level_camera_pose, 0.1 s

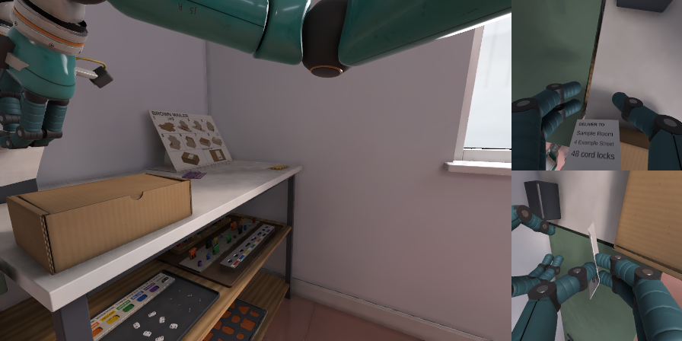R -331 5 303, -63 74 22, 70 67 -24, 0, tips 0 -8 145, 12 5 146, -12 6 146. L -437 8 349, -38 92 6, 34 8 94, 36, tips 0 27 146, 12 -26 147, -12 -26 147. Base. Camera 954, 0 18 98, 100 0 0
R417501326437574522570567476000t500500500i500500500m500500500 L391502337462592506534508594036t500500500i500500500m500500500 B500500500

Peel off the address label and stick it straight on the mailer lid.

R417501325437575522571567476000t500505498i500495498m500496498 Lt500501500 B500500445
